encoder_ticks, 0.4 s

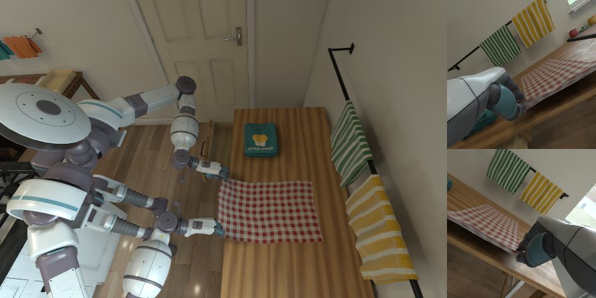R joints 93 58 -100 139 -2 -81 96, 592 -144 868, 39 1 -92, 92 0 39, 0, tips 21 50 154, 29 66 156, 5 64 154. L joints 93 54 -99 139 -3 -85 96, 592 124 870, 40 0 -92, -92 -1 -40, 0, tips 22 -51 152, 29 -69 154, 6 -66 152. Torso joints 435. Base. Camera 759 -404 1886, -15 57 -81, 99 9 -12
3111,2704,915,3631,2023,1130,3141,0,21,50,154,29,66,156,5,64,154,3108,2662,917,3628,2018,1077,3141,0,22,-51,152,29,-69,154,6,-66,152,435,0,0,2048

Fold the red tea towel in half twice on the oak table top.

3209,2707,984,3628,2331,1133,3053,0,24,72,146,29,49,149,6,58,151,3210,2666,983,3627,2322,1084,3069,0,24,-65,147,29,-57,150,6,-65,151,435,0,0,2048
